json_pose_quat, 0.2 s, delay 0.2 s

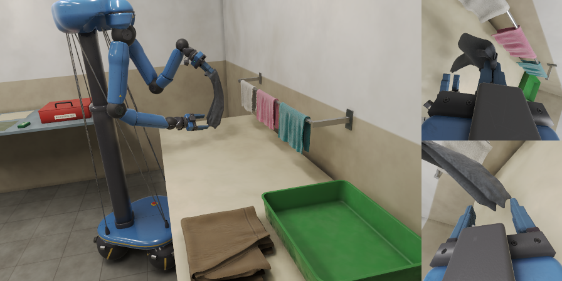R 463 -84 135, 94 28 -18, 10 -74 -67, 70. L 532 -46 425, 64 -29 -71, 28 -77 57, 7. Base. Camera 159 -1850 702, 17 92 -36, 97 -21 -7
{"right": {"position": [0.463, -0.084, 0.135], "rotation": [0.317, -0.748, 0.171, -0.557], "gripper": 0.070}, "left": {"position": [0.532, -0.046, 0.425], "rotation": [0.242, 0.894, 0.237, 0.294], "gripper": 0.007}, "base": [0.000, 0.000, 0.000]}

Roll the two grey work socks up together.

{"right": {"rotation": [0.317, -0.748, 0.172, -0.557]}, "left": {"rotation": [0.243, 0.893, 0.238, 0.294], "gripper": 0.000}}
